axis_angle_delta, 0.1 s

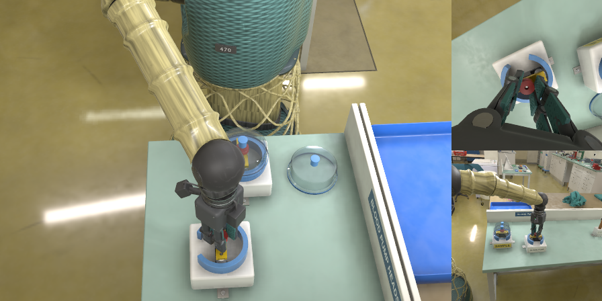R 806 120 118, 1 0 -100, -90 43 0, 24. Camera 1302 242 1065, -59 -13 -80, -21 98 0

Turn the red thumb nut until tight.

position: 0.0 0.0 0.0; rotation: -0.39 -0.18 0.90 0.1; gripper: 3.7
